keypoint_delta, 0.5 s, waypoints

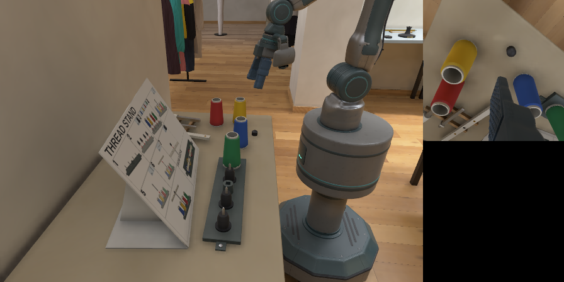R 162 377 1025, -23 97 -10, 20 -6 -98, 72. Base. Camera 558, -1 51 86, 100 2 0

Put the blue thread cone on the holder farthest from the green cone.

R471562391443483438512482468
